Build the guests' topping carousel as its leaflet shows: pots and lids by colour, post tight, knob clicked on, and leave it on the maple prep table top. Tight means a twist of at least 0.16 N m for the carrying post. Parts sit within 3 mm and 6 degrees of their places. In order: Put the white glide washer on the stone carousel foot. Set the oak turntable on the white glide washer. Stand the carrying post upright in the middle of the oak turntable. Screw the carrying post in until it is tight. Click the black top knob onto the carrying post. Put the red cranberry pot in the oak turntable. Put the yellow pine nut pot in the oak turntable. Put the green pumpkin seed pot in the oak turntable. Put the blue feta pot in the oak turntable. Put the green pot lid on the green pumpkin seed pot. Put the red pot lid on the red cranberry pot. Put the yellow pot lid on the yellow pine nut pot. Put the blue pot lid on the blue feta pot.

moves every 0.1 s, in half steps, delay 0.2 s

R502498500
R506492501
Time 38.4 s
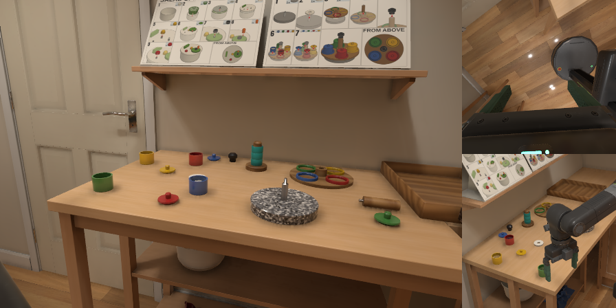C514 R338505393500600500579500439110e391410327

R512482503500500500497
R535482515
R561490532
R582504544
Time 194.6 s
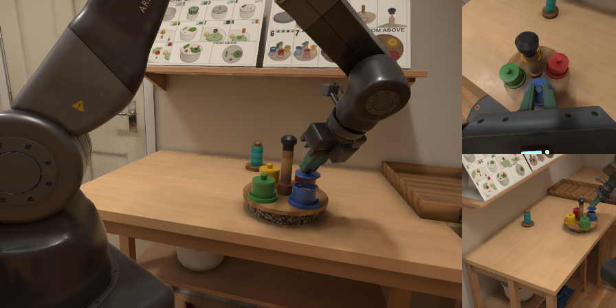C514 R544537398475576560593501537014e496423349

hold
hold
R498508500
R498516500
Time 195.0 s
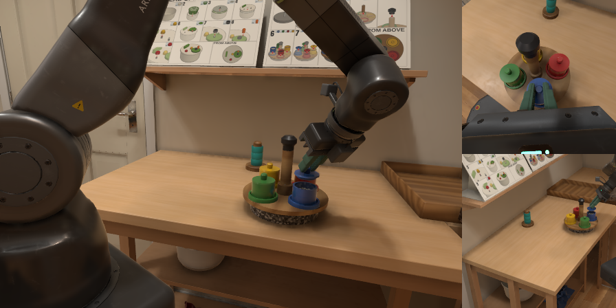C514 R544537398475576560593501537014e496423350

R498524500
R498526498
R496520498
R496514500
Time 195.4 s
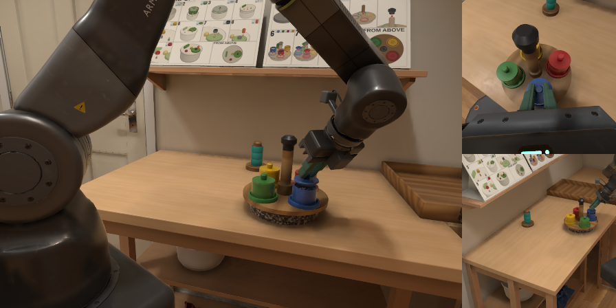C514 R544542398475576560593501537014e499425351

R498506500
hold
hold
R496500500500500498515
hold
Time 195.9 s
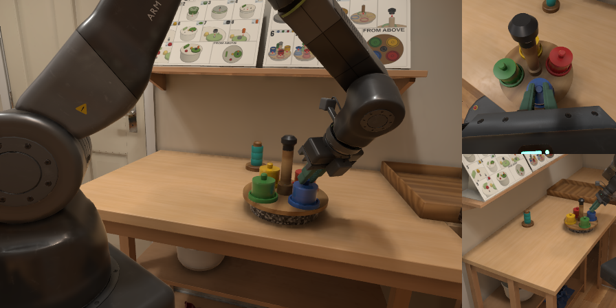C514 R544544398475576560593501537014e500426351

hold
hold
hold
R498498500
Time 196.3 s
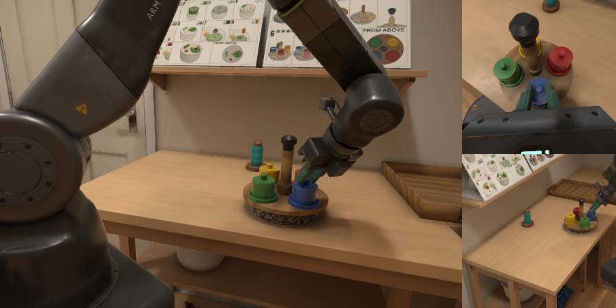C514 R544544398476576560593500537029e500426351

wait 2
R498484500
R496466498500500500511
R490450495
R481446490500500500523
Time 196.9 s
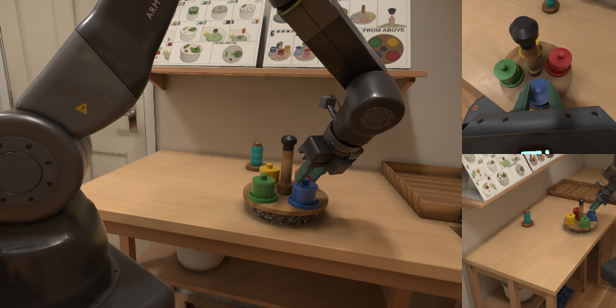C514 R544541398476576560593500537029e498425350

R460458478
R441476468500500500538
R424486458
R418490456500498500509
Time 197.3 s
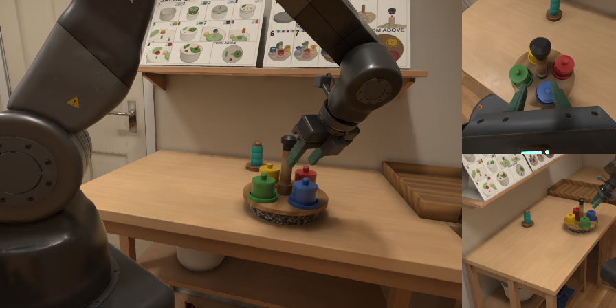C514 R536533393476576560593500537066e488418346

R427496461
R447504471500500500504
R471512483
R489518493
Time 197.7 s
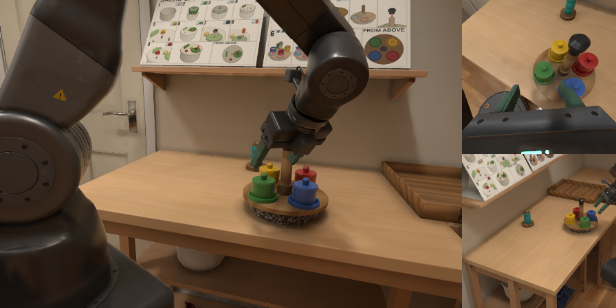C514 R521532385476576560593500537079e478413341

hold
R498504502
hold
hold
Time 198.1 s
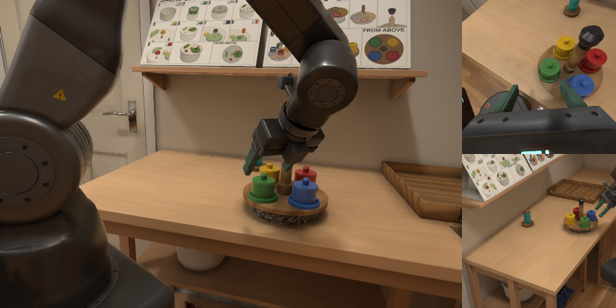C514 R520534385476576560593500537079e479414341

hold
hold
hold
R500500500
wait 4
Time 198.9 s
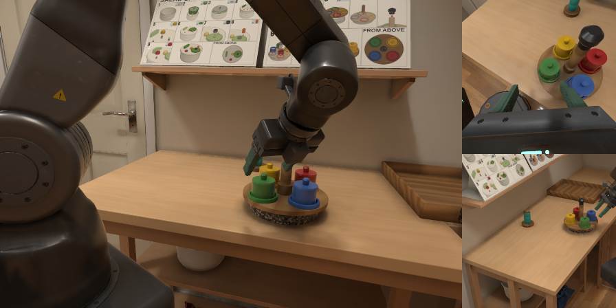C514 R520535385476576560593500537079e479414341

hold
hold
hold
hold
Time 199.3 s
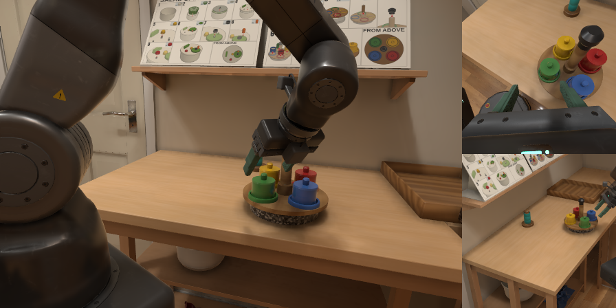C514 R520535385476576560593500537079e479414341

hold
hold
hold
hold
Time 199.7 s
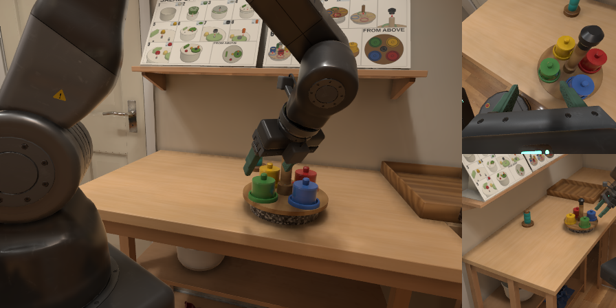C514 R520535385476576560593500537079e479414341

done
